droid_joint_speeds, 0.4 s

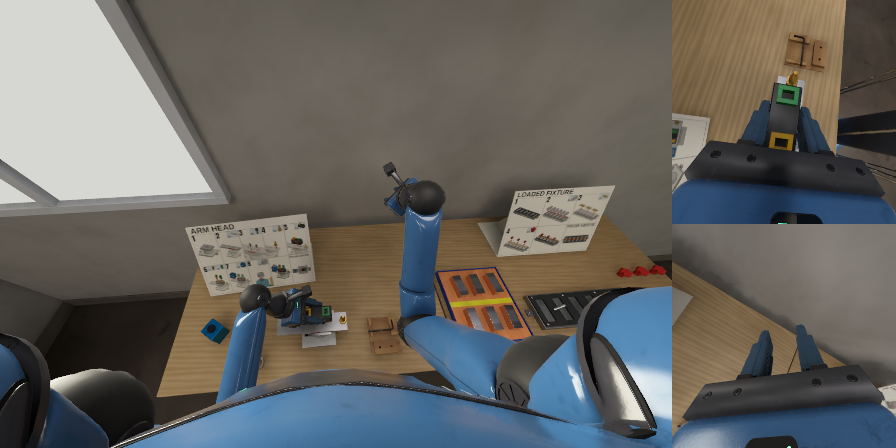R joints 0 16 131 0 -102 135, 579 -217 388, 71 0 -71, 50 -71 50, 35. L joints -9 -20 126 39 -95 107, 308 40 164, 3 -63 -77, -100 -2 -2, 40. Torso joints 836. Base. Camera 104 -5 893, 60 -4 -80, -7 -100 0

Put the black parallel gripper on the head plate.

[0.00, 0.00, 0.01, 0.00, 0.00, 0.00, 0.63, 0.01, -0.06, -0.09, -0.01, 0.09, -0.09, 0.74, 0.000, 0.000, 0.000, 0.000]
